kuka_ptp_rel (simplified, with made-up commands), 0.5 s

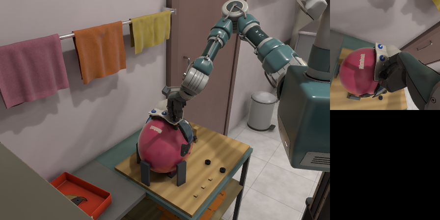R joints -49 127 32 133 61 -81 134, 435 -266 1083, 1 1 -100, 58 -82 0, 19, tips 15 30 124, 24 64 125, 7 66 125, -10 43 56, -22 42 51. Torso joints 821. Base. Camera 330 646 1639, 14 -86 -50, -99 -16 0

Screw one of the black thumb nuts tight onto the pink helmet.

PTP_REL {A1 -1.94, A2 2.63, A3 2.17, A4 -2.65, A5 6.16, A6 -3.30, A7 8.15}
GRIP(5.0)
SET_thumb({thumb_x -0.7, thumb_y -8.3, thumb_z 2.8})
SET_index({index_x 0.6, index_y 4.6, index_z 1.0})
SET_middle({middle_x -0.1, middle_y 4.0, middle_z 0.8})
